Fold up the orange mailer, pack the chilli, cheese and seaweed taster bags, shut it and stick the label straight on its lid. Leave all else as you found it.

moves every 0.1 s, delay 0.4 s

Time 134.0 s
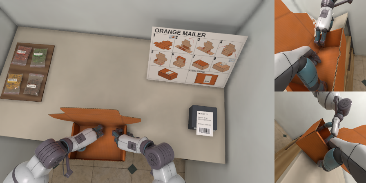C572 R488744275492588547401487508016t522555651i529591654m506592653e546720145 L446750267499600503424501436077t521492653i529394655m506394654e354724169

Rm500494499
Ri500489498
R496500500i500488498m500493499
hold
Rt502524489
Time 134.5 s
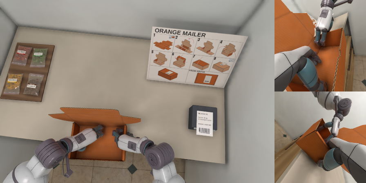C572 R489744275492588547401487508013t522556651i529589653m506591652e546720145 L446750267500600503423501436077t520492653i529394655m506394654e354724169

hold
hold
hold
hold
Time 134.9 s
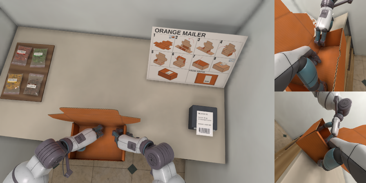C572 R488744275492588547401487508012t522557651i529588654m506590653e546720145 L446750267500600503423501436078t520493653i529394655m506394654e354724169

hold
hold
hold
Rt501524489
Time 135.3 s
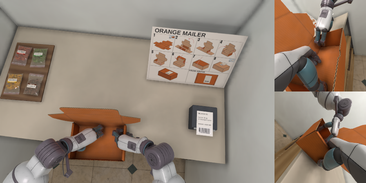C572 R488744275492588547401487508012t522557651i529588653m506590653e546720145 L446750267499600502423501436078t520493653i529394655m506394654e354724169

hold
hold
hold
hold
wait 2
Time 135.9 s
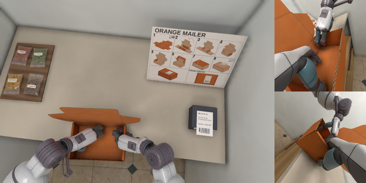C572 R488744275492588547401487508011t522557652i529588653m506590653e546720145 L446750267499600502423501436078t520493653i529394655m506394654e354724169

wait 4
R496500500500499502500
R497500500500499504500t501523489
R497500500500499504500t501525490i500488497m500492498
R498499501500499504500
R498499501500500504500m501492498
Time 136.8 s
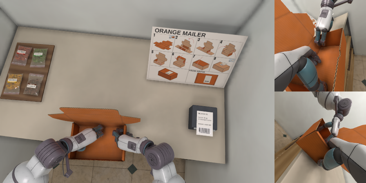C572 R488744275492588547401487508011t522557651i529587653m506589653e546720145 L446750267499600502423501436078t520493653i529394655m506394654e354724169

R497499500500500504500t502524489i500491498m501492498
Rt502524489i500490498
Rm500491497
hold
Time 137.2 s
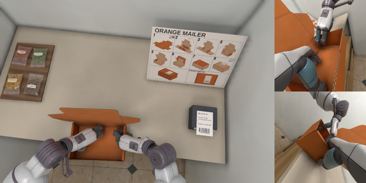C572 R489744275488587547402482507005t521560652i529583653m506587652e546721144 L446750267500600503423502436078t520493653i529395655m506394654e354725168

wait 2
R496500500505500497500
R496502499510500493500
R496503499511500491500
R497505499511500491500
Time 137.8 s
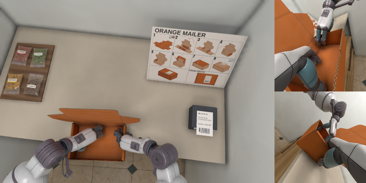C572 R489744275485587547402479507005t521560652i529583653m506587653e545722144 L446750267500600503424502436078t520493653i529395655m506394654e353725168

R497506499511500491500
R498507499511501491500i500489497m500491497
R498509499509501494500
R498513500508500497500
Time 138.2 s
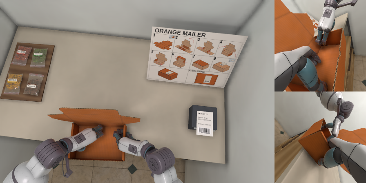C572 R489744275493582557401487506004t521560652i529583653m506587653e547724140 L446750267500600503424502436078t520493653i529394655m506394654e354724168

R499517501508500498500t505527486i500487496m500493498
R499521500509500498500
R499524501510500497500
R499527501511499497500
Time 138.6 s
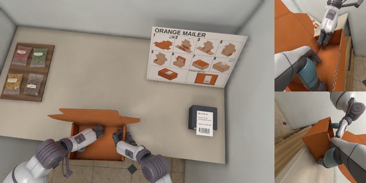C572 R489744274502574567400497506004t520561652i529585653m506587653e549726136 L446750267500600503423502436078t520492653i529394655m506394654e354725168

R499528501511499497500
R499527501
R498524502506498496500
R498520503501498497500
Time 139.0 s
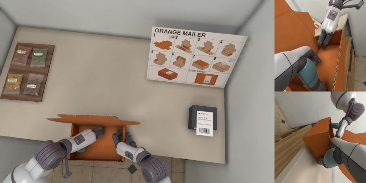C572 R489744274502572570400496507004t520562651i530585653m506587653e549727134 L445750267501600505424504436078t520491653i529393655m505393654e353725168

R498515503499498497500
R498510503499499497500
R498508502501499498500 Lt502499501
R498509501502499498500 Lt503498501
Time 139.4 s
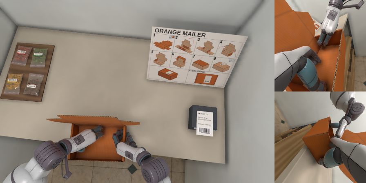C572 R489744274502573568400496507004t519562651i529585653m505587653e549727135 L445750266501600504424503436077t520491653i529393655m505393654e353725168

hold
hold
R498509501 Lt504498501 B503500500
Lm500499500 B512500500
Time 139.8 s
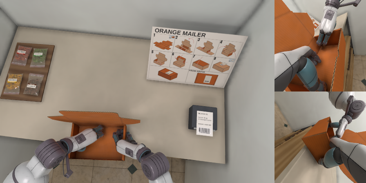C572 R489745275501578563400497506004t519562651i529585653m505587653e549725138 L446750267499600502423501436078t519492653i530394655m506394655e354724169

B525500500
Lt502495501 B538500500
B549500500
Rt505525488i500486497 Lt499493501 B556500501
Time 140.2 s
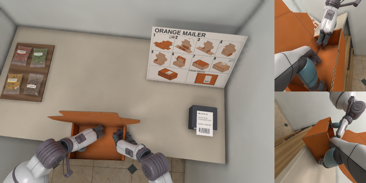C572 R489745275502577564400497506004t520562651i529585653m505587653e549725138 L446750267499600502423500436078t520492653i530394655m506394655e354724169

Lt498492500 B560500501
Lt498491500 B562500500
Lt497490500 B561500500
Lt497489500 B557500500
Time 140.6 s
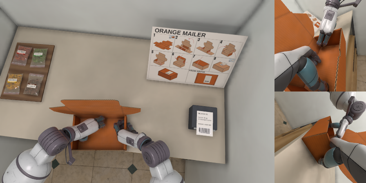C572 R490745289501577564400498505004t520562651i530585653m506588653e551725153 L447750281499600503423501436081t524495654i530394655m506394655e355725184

Lt496488500 B549500500
Lt496487499 B540500500
Lt495486499 B528500501
Lt496486499 B516500501
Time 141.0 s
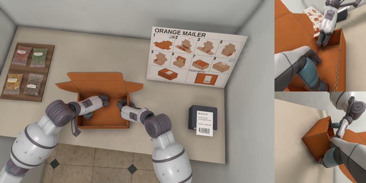C572 R493745316501577564400497505004t520563651i530586653m506588653e554725180 L450750308499600502423501436081t524495654i530394655m506394655e358724210

Lm499499500
Lt498491500
R500501501500500500500 L500501501500500500500m499498499 B500500500
hold
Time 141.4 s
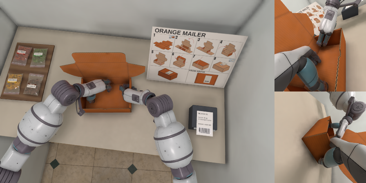C572 R495745335501577564400497505004t520563651i530585653m506588653e556725198 L452750327499600502424500436078t522492653i530394655m506394655e360724229

Lt501503501
Lt502508501m500500501
Lt502509501
Lt502508500
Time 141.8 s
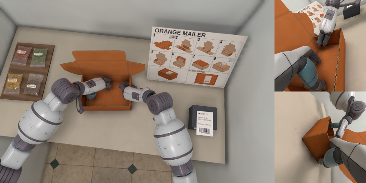C572 R495745336500577563400497505004t520562651i530586653m505588653e556725200 L452750328498600501424499435070t519483653i530393655m505393654e361724230

Lt502506500m500501500
Lt501502500
hold
Rt503525487i499485496m501491498
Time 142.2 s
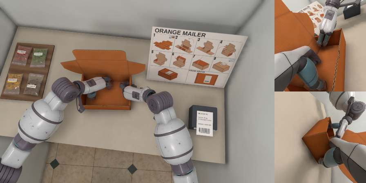C572 R495745337501577564400497505004t520563651i530586654m506588653e556725200 L452750329499600502424500435075t521488654i530393655m505392655e360724230

R500500500500500500500 L500500500t499499500
Lt499499499
hold
Lt500499500
hold
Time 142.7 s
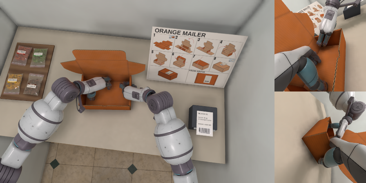C572 R495745337501577564400497505004t520563651i530586653m506588653e556725200 L452750329499600502424500436078t522492654i530393655m505393655e360724230

Rt503521490i500488497m500493498 L500498500
R500500500t502516493i500491498m500495499 L500487499
R500499497 L500477498
R500499488500502500500 L500473492500502500500
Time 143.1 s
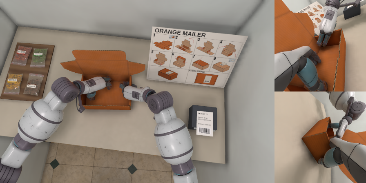C572 R495744337501577563400497505004t520563651i529586653m506588654e556725200 L452749329499600502424500436077t521491653i530393655m505393655e360724230

R501501481500504500500 L501473487500504500500
R502501478500505500500t502517492m500494498 L501472484500505500500
R502499478500505500500t503520490i500488497m500493498 L501472484500505500500
R501501478500504500500t503523488i500486496m500492497 L501473485499505500500
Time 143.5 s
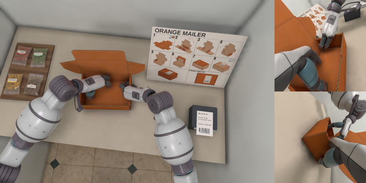C572 R495744336501577563400497505004t520562651i530586654m506588654e556724200 L452742328499600502423501436077t521490653i530393655m505393655e360722232

R501501481500503500500t503525487i500485496 L502473486499501500500
R500501490500502500500m500492498 L503474487500489499500
R500501497 L500478488501478499500
L487484491501474499500
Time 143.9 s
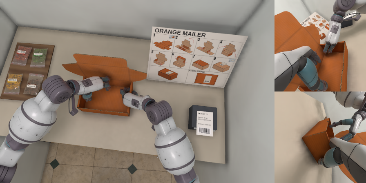C572 R496744326506577563401497513004t520562651i530586654m506588654e561727192 L453730321499600503419501442077t521490653i530394655m505393655e358719233

L472489494501474499500
L458495497501474498500
L450499499502474498500
L447500499502475499500
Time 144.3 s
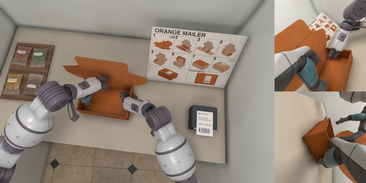C572 R496744322507577563401497515004t520563651i530586653m506587654e563729188 L453719316500600504433503426077t521490653i530393655m505393655e357719234

L446501500501475500500
L445502500501475500500
L452502500501478500500
L473501500501488500500
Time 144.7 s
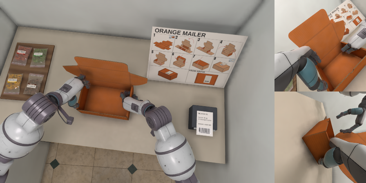C572 R496744322507577563401497515004t520563651i530586653m506587654e563729188 L434717315502600507467507406077t521490653i530394655m505393655e349722227

hold
Rt503524488 L500500501
Rt501517492i500490497m500494498
Rt501515493i500491498m500495499
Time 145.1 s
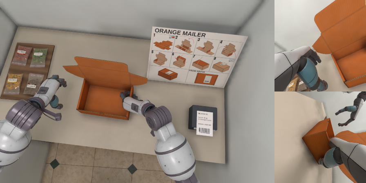C572 R496744322507577563401497515004t520563651i530586653m506587654e563729188 L413717314501600509500509400077t521490653i530393655m505393655e339725219

hold
R500499499 L499500499
R500499499
L500500499
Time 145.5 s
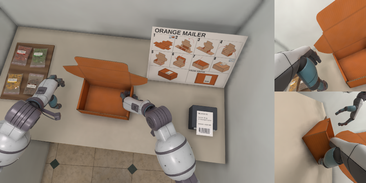C572 R497744322507577563401497515004t520562651i530586653m506587654e563729188 L412717315500600509501509400077t521490653i530393655m505393655e339725219

hold
L500500500
hold
R500499499t500507497i500496499m500498499 L492502512499500500500t500497500i500503500m500504500
